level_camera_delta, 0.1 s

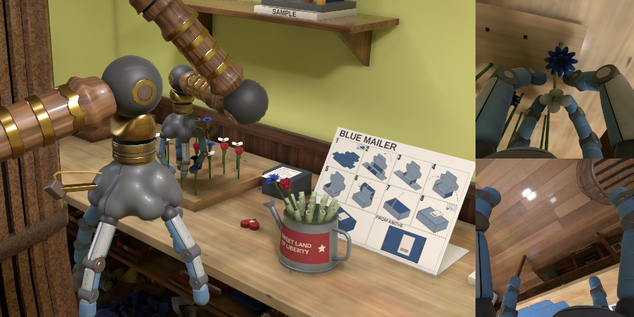R -138 489 856, 0 100 0, 49 0 87, 195, tips 0 -110 179, 109 0 179, 0 109 179, -109 0 179. L -156 711 1886, -1 100 1, 24 1 -97, 40, tips 0 30 178, 30 0 178, 0 -30 178, -30 0 178. Camera 816, 1 34 94, 100 -2 0

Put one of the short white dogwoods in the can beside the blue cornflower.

R500500500 L499515502500500500495t500495500i496500500m500503500r504500500
